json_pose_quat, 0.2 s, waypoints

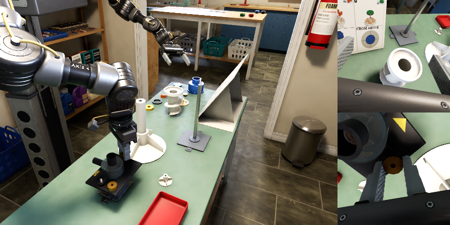R 431 -326 846, 0 0 -100, -68 73 0, 26. L 549 247 985, 53 -74 -41, -76 -63 17, 110. Base. Camera 649 -891 1356, -11 86 -51, 99 14 2
{"right": {"position": [0.431, -0.326, 0.846], "rotation": [0.001, 0.365, -0.931, -0.002], "gripper": 0.026}, "left": {"position": [0.549, 0.247, 0.985], "rotation": [0.292, 0.779, -0.315, 0.456], "gripper": 0.110}, "base": [0.000, 0.000, 0.000]}

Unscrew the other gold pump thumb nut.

{"right": {"position": [0.427, -0.325, 0.846], "rotation": [0.001, 0.742, -0.670, -0.002], "gripper": 0.016}, "left": {"position": [0.549, 0.247, 0.984]}}
